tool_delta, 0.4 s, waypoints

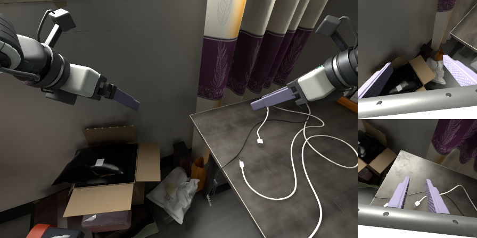R 230 284 360, -35 79 50, 82 0 57, 39. L -179 274 358, 21 79 58, 94 0 -34, 128. Base. Head 5 44. Camera 435, 0 69 72, 100 0 0

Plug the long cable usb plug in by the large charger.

R500500500 L500500500 B506500470 E500499
